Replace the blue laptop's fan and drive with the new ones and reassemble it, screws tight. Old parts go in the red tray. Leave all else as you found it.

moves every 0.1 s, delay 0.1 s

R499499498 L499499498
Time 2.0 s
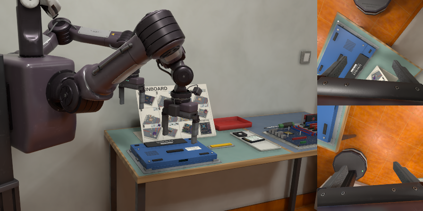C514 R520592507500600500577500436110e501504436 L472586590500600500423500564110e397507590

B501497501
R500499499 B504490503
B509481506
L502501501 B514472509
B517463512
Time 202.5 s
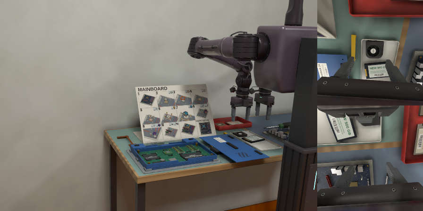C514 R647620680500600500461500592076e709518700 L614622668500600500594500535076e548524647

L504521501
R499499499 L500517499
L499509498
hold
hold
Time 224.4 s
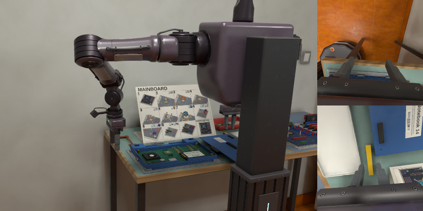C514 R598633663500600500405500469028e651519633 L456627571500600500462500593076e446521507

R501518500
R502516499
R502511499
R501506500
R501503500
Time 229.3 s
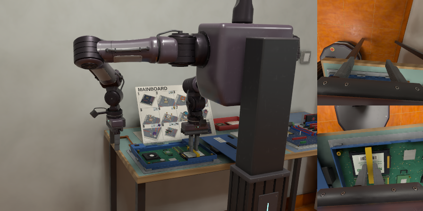C514 R542634583500600500407500463013e592535628 L456627571500600500462500593076e446521507

R501504500
R501504499
R501504499
R501504500
R501506500
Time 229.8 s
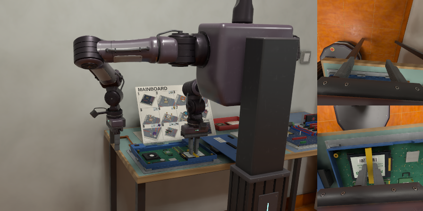C514 R542637583500600500407500463013e592537627 L456627571500600500462500593076e446521507

R501508500
hold
hold
R501503500500500500515e498499499 L503499506500506500474
R501500500e498497500 L506499513500513500500
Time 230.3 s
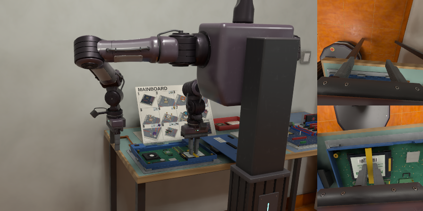C514 R542637583500600500407500463013e592537627 L456627571500600500462500593076e446521508

L509499522500521500500
L513498529500528500500
R501499500 L515498533500533500500
R501498499 L515499535500535501500e502497541
R501491499 L515499535501536501500e505496542
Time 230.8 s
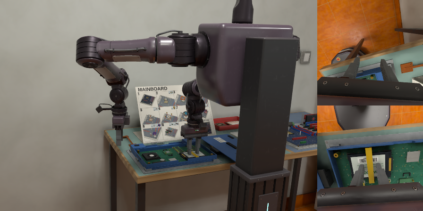C514 R542637583501600500407500463028e591536628 L461627585501600500506500600050e445522522

R503482499 L515498536501536500500
R509475502501504500500 L515498536500535500500
R515472505501510501500e513477510 L516498536500535500500
R521478509500522501500e518478510 L516499536500536500500
R526488510500532500500e526490511 L515500534501534500500
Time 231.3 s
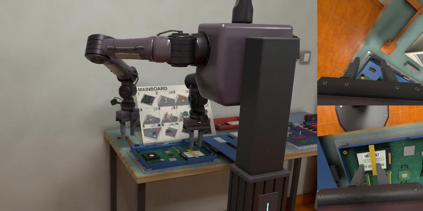C514 R545627585500600501405500469028e594529630 L468627605500600500568500573050e449520544

R530495511500536500500e533501510 L512506525501526500500
R532498513500537500500e538504509 L508512516500517501500
R533500513500537499500e540503508 L504514507500508501500
R534500513500537499500e541503505 L501513501501502500500
R534500513500537500500e544502502 L500507499
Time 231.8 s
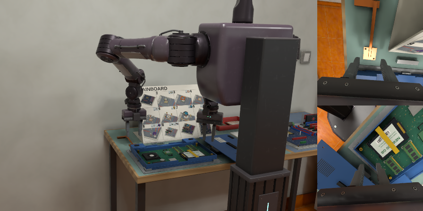C514 R561624592500600500407500536028e613528636 L472631618500600499593501538050e455522558

R534500513500537500500e544501499
R532499513500535500500e543499497
R529500511500531500500e539499495 L501499499500500500500
R521500508500523500500
R514500505500515500500
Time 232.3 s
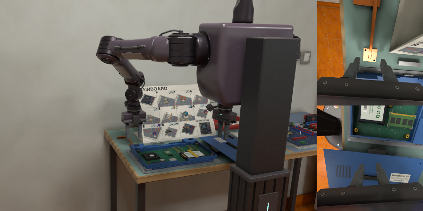C514 R578624600500600500450500587028e637528636 L472633618500600500593500538050e455523558

R507500502500507500500
hold
hold
hold
hold
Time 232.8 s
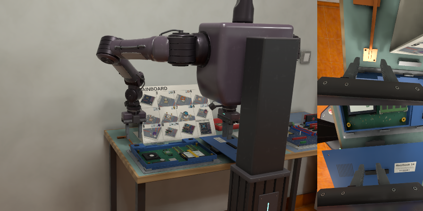C514 R582624602500600500462500593028e642528635 L472633618500600500593500538050e455523558

L501504500
L501511500
L500516499
L500518499500501500500
L500515500
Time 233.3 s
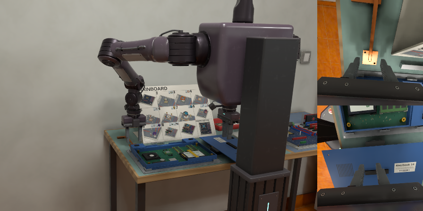C514 R582624602500600500462500593028e642528635 L472639618500600500593500538050e456525559

L501511499
L500506499
L500503499
L501501499
hold
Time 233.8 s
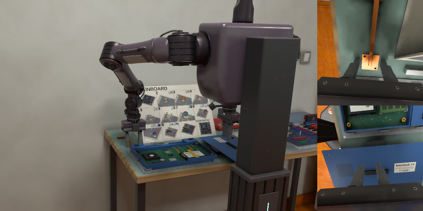C514 R582624602500600500462500593028e642528635 L472644618500600500593500537050e458528561

hold
L500499499500500500460
L500499499500500500460
L500499499500500500460
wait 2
L501499500500500500460
hold
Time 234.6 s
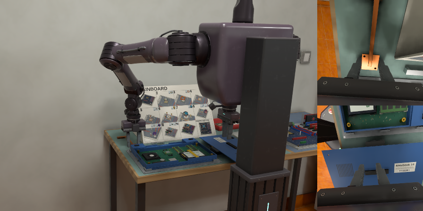C514 R582624602500600500462500593028e642528635 L472644618500600500593500537039e458529561

L501499499
hold
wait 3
L501489499
L501478498
L505467496501499501500
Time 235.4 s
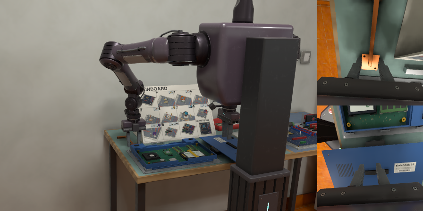C514 R582624602500600500462500593028e642528635 L472642618500600500593500537039e457528560

L511461491500495501500
L519469485500481500500
L525483481500467500500e495498492
L531494476500461499500e497504494
L535498474500459500500
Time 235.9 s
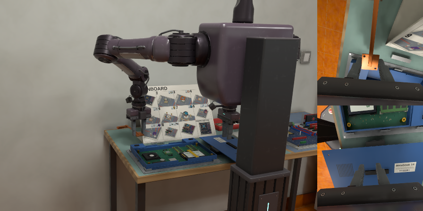C514 R582624602500600500462500593028e642528635 L480627613500600501579500561039e453521554

L537499473500459500500
L537500472500460499500
L536499473500459500500
L536499473500459500500e505509507
L535500474500462500500
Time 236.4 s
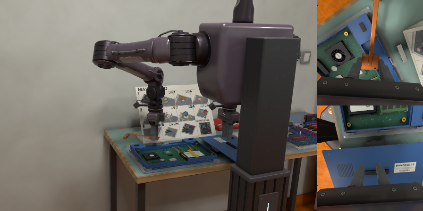C514 R582624602500600500462500593028e642528635 L500626599500600500512500599039e452527551

L531501477500465500500
L520505485500477500500
L509509493500490499500
L503507497
L500502499500499500500
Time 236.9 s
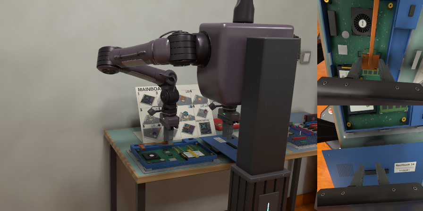C514 R582624602500600500462500593028e642528635 L514629590500600500463500593039e455533555

hold
hold
L500505499500500499500
L500512499500500498500
L500513499501500498500
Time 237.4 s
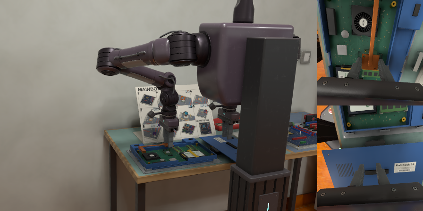C514 R582624602500600500462500593028e642528635 L514631590502600500462500592039e455533554

L500511499501500498500
L500509499
L500506499
L501503499
L501502499
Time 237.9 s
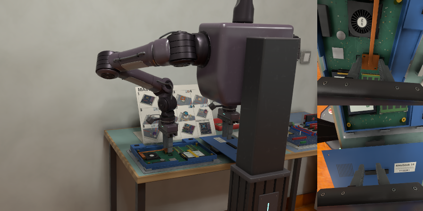C514 R582624602500600500462500593028e642528635 L514637590504600501462500592039e455536552

L500501500
L500500500
L500500499
L500500498
L500500499
hold
L501501499
hold
L501503499
L501504499
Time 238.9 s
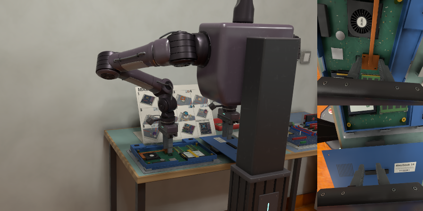C514 R582624602500600500462500593028e642528635 L514637590504600502462500592039e455537552

L501506499
L500508499
L500509499
L500510499
L501509499
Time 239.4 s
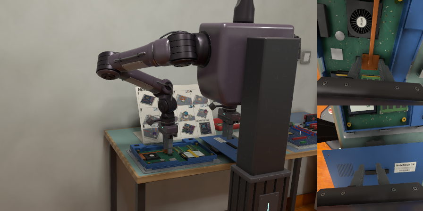C514 R582624602500600500462500593028e642528635 L514638590504600501462501592039e455537553

hold
hold
L501504499501499499511
L500500499
hold
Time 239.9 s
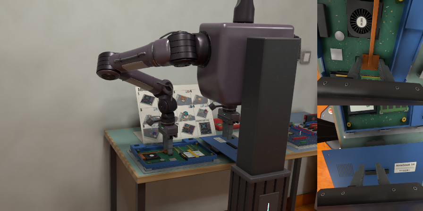C514 R582624602500600500462500593028e642528635 L514639590504600501461501592039e455537552

L501499499
hold
L501497499
L500490500e500494502
L500482501500499500530e499489503
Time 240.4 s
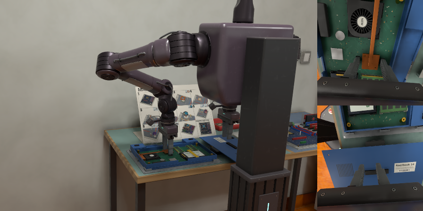C514 R582624602500600500462500593028e642528635 L514637590504600502461500592050e454536552

L498476507500493500500
L496475515500484501500
L494482522499474501500
L494491526499465500500
L492497530499461500500
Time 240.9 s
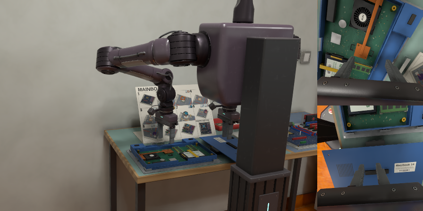C514 R582624602500600500462500593028e642528635 L511627598503600502435500576080e454532554

L491499531499461501500
L491500531499461501500e511498518
L492500531499461500500e512492520
L492499532499461500500e513496519
L492499530499462501500
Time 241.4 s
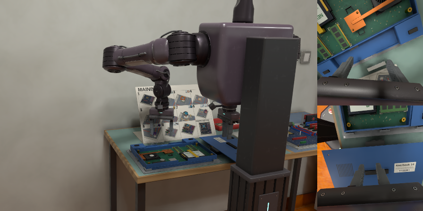C514 R582624602500600500462500593028e642528635 L505627615501600501400501510080e459532562

L492502526500466501500
L494506521500473500500
L497511511500485500500
L499514502
L500510498
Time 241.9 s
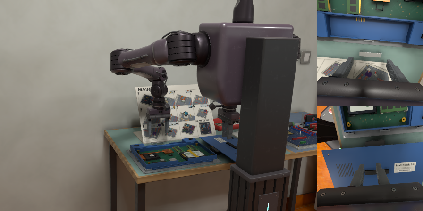C514 R582624602500600500462500593028e642528635 L502631626500600500407500462080e465536568

hold
hold
hold
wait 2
L499499499
hold
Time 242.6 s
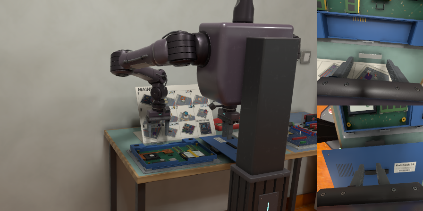C514 R582624602500600500462500593028e642528635 L502632626500600500407500463080e465537568

hold
hold
L501505499
L501511499
L500516499
L500518499
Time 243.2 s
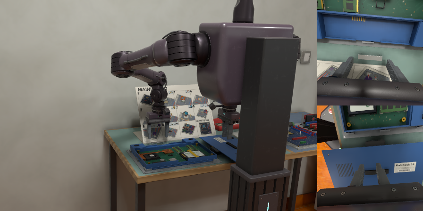C514 R582624602500600500462500593028e642528635 L502636626500600500407500463080e466538568

L500515499
L500510499
L500506499
L501504499
hold
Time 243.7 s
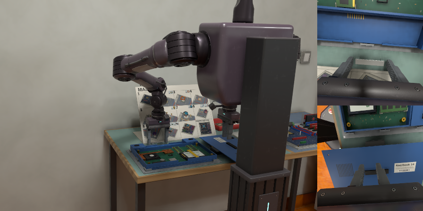C514 R582624602500600500462500593028e642528635 L501642626500600500407500463080e467541569

hold
L500499499500500500460
L500499499500500500460
L500499499500500500460
L500499499500500500460
L500499499500500500490
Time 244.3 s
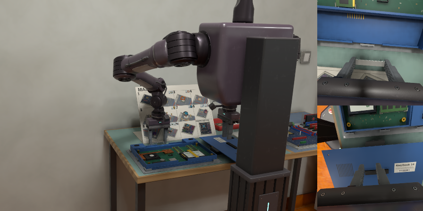C514 R582624602500600500462500593028e642528635 L502643626500600500407500463067e468542569

L500499499500500500490
L500499499500500500490
Le502497504
hold
L501499499
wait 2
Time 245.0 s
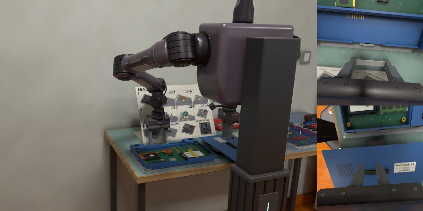C514 R582624602500600500462500593028e642528635 L502643626500600500407500463067e468541569

hold
L500490499
L500480498
L501470493500502500500
L504465486500506500500
L505472481500519500500
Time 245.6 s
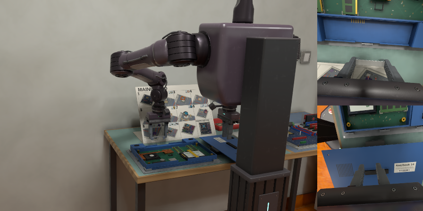C514 R582624602500600500462500593028e642528635 L502633625500600500406500465067e465537568

L507484477500533500500
L508494472500539500500e492490493
L509498469500539501500e492492492
L510499467500539500500e493494492
L510499466499539500500
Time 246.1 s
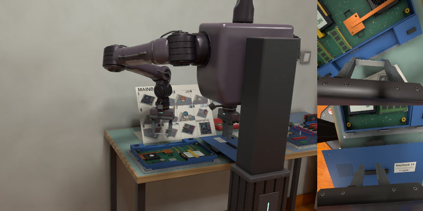C514 R582624602500600500462500593028e642528635 L507626610500600501404500529067e459531562

L510500467499539500500
L510500467500539500500
L509500469500537500500
L508500472500533500500e497495496
L506504481500522500500
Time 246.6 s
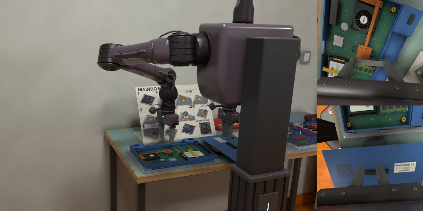C514 R582624602500600500462500593028e642528635 L513627593500600500449500586067e455529557

L503508491500510500500
L501507497
hold
hold
L501499499500500500500
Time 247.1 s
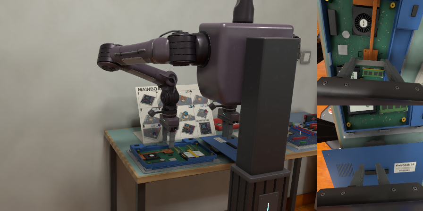C514 R582624602500600500462500593028e642528635 L514629589500600500462500592067e455530557

hold
L500499499
L500503499
L500510499
L500514499
L500513499
L501511500
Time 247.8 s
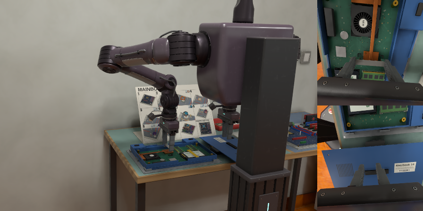C514 R582624602500600500462500593028e642528635 L514634589500600500462500593067e456532557

L501508500
L501505499
L500504499
L500504499
L500504499
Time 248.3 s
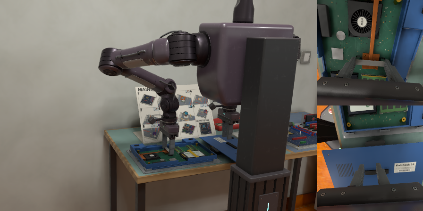C514 R582624602500600500462500593028e642528635 L514638590500600500462500592067e457534557

L500504499
L500507499
hold
L501507499
hold
hold
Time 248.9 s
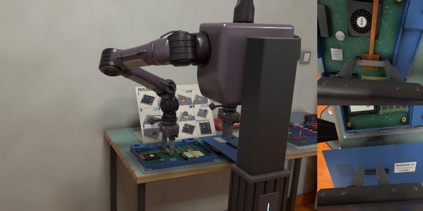C514 R582624602500600500462500593028e642528635 L514638590500600500462500593067e457534557

R501499501500494500506 L500503499500500500513
R503499503500486500500 L500500499
R505499504501476500500 L500499499
R507499504501468500500
R508499505500465500500e507491498
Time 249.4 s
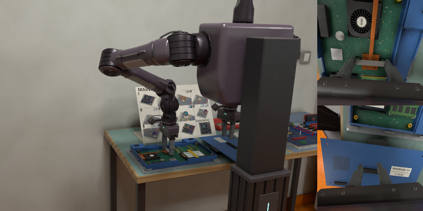C514 R583624604500600500438500578034e643527635 L514638590500600500462500593077e457535557

R508499506500463500500e507490498 L501498498
R508500506500462500500e507491498 L501491498
R508500506500461500500 L499483499
R508499507500461500500 L490476497
R508499506500462500500 L480473493
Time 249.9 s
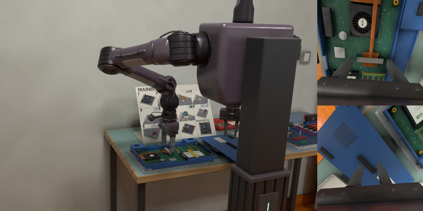C514 R588624608500600500402500518034e648522634 L513633589500600500462500593080e456533557

R508499505500464500500 L467481490e482483469
R507500504501468500500e504493499 L458492487e482487460
R504505503501479500500 L454498486e484489457
R502509501500490500500 L454500486
R501507500 L454500487
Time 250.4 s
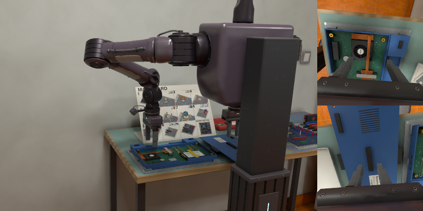C514 R591625611500600500407500464034e651519633 L492626583500600500462500593080e447525537

L455500487
L455499487
L455499487
L458499488
L463499489
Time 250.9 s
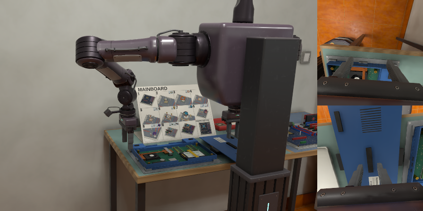C514 R591627611500600500407500463034e651520633 L467626575500600500462500593080e445522515

L473499492
L483500495
L493500497
L499499499
hold
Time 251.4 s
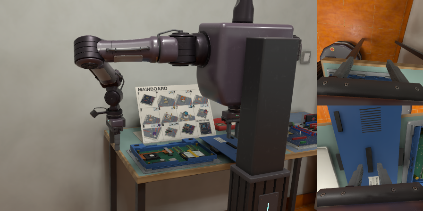C514 R591627611500600500407500463034e651520633 L456627571500600500462500593080e446521507

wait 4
L502499500
hold
hold
hold
R501505499
R501511499
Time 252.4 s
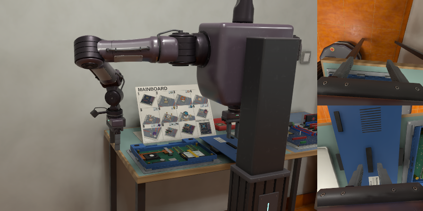C514 R591627611500600500407500463034e651520633 L456626572500600500462500593080e446521508

R501516499
R502518500
R502515500
R501511500500499500500
R501507499
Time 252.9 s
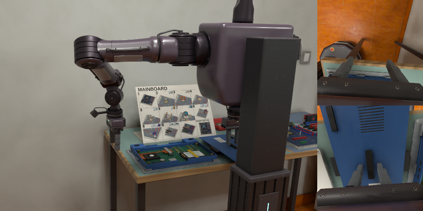C514 R591635611500600500407500463034e650525633 L456627572500600500462500593080e446521508

R501504499
hold
hold
R501500499500500500466
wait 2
R501499500
